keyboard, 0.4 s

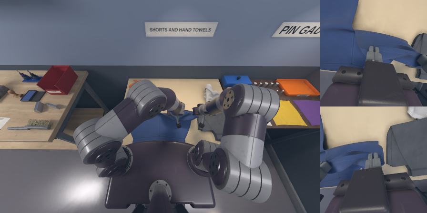R 252 666 363, -1 92 40, 100 1 1, 4. L 91 668 361, 1 92 39, 100 -1 0, 4. Base. Head 0 58. Camera 1622, 0 85 53, 100 0 0

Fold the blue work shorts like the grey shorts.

R> d1 f34 s30 k2 L> f34 s31 k2 x4
